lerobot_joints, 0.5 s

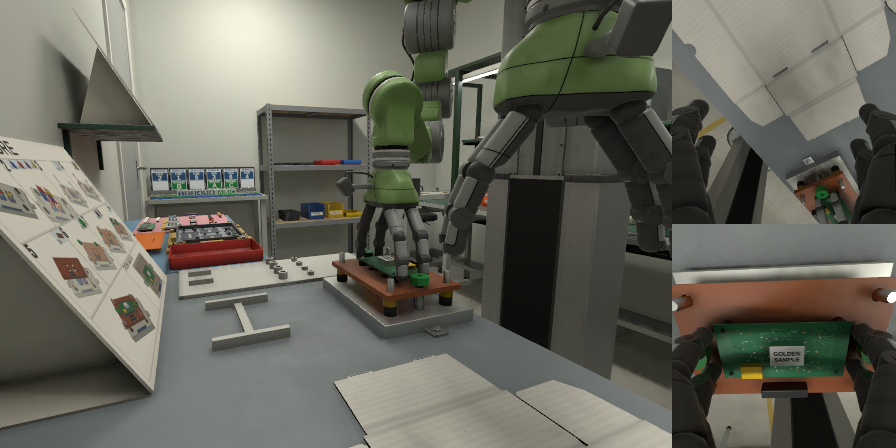R joints -45 -17 52 70 132 132 -92, 354 76 72, 1 1 -100, -2 -100 -1, 123, tips 19 -70 147, 18 68 147, -18 69 148, -18 -70 147. L joints 32 -23 76 63 114 155 -132, 404 398 174, 0 0 -100, 83 -56 0, 126, tips 18 74 147, 18 -74 147, -18 -74 147, -18 74 147. Torso joints 769. Base. Camera 661 585 228, -38 -91 -16, -92 39 -1
{"right_j1.pos": -45.2, "right_j2.pos": -17.0, "right_j3.pos": 52.4, "right_j4.pos": 70.0, "right_j5.pos": 131.7, "right_j6.pos": 131.7, "right_j7.pos": -92.0, "right_grip.pos": 97, "right_thumb_x.pos": 18.7, "right_thumb_y.pos": -70.1, "right_thumb_z.pos": 146.8, "right_index_x.pos": 18.4, "right_index_y.pos": 68.5, "right_index_z.pos": 147.3, "right_middle_x.pos": -18.4, "right_middle_y.pos": 68.5, "right_middle_z.pos": 147.6, "right_ring_x.pos": -18.4, "right_ring_y.pos": -69.9, "right_ring_z.pos": 146.7, "left_j1.pos": 31.9, "left_j2.pos": -23.4, "left_j3.pos": 75.7, "left_j4.pos": 63.5, "left_j5.pos": 113.8, "left_j6.pos": 155.2, "left_j7.pos": -132.0, "left_grip.pos": 100, "left_thumb_x.pos": 18.4, "left_thumb_y.pos": 74.0, "left_thumb_z.pos": 146.6, "left_index_x.pos": 18.4, "left_index_y.pos": -74.1, "left_index_z.pos": 146.5, "left_middle_x.pos": -18.4, "left_middle_y.pos": -74.1, "left_middle_z.pos": 146.5, "left_ring_x.pos": -18.4, "left_ring_y.pos": 74.1, "left_ring_z.pos": 146.5, "t1.pos": 768.8, "forward.pos": 0.0, "left.pos": 0.0, "turn_left.pos": 0.0}

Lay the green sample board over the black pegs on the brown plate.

{"right_j1.pos": -45.1, "right_j2.pos": -21.0, "right_j3.pos": 67.8, "right_j4.pos": 66.6, "right_j5.pos": 120.3, "right_j6.pos": 147.2, "right_j7.pos": -103.1, "right_grip.pos": 99, "right_thumb_x.pos": 18.7, "right_thumb_y.pos": -69.9, "right_thumb_z.pos": 146.9, "right_index_x.pos": 18.4, "right_index_y.pos": 69.7, "right_index_z.pos": 146.3, "right_middle_x.pos": -18.4, "right_middle_y.pos": 70.0, "right_middle_z.pos": 146.9, "right_ring_x.pos": -18.4, "right_ring_y.pos": -70.8, "right_ring_z.pos": 146.7, "left_j1.pos": 31.9, "left_j2.pos": -23.4, "left_j3.pos": 75.6, "left_j4.pos": 63.5, "left_j5.pos": 113.8, "left_j6.pos": 155.2, "left_j7.pos": -132.0, "left_grip.pos": 100, "left_thumb_x.pos": 18.4, "left_thumb_y.pos": 74.0, "left_thumb_z.pos": 146.6, "left_index_x.pos": 18.4, "left_index_y.pos": -74.1, "left_index_z.pos": 146.5, "left_middle_x.pos": -18.4, "left_middle_y.pos": -74.1, "left_middle_z.pos": 146.5, "left_ring_x.pos": -18.4, "left_ring_y.pos": 74.1, "left_ring_z.pos": 146.5, "t1.pos": 768.8, "forward.pos": 0.0, "left.pos": 0.0, "turn_left.pos": 0.0}
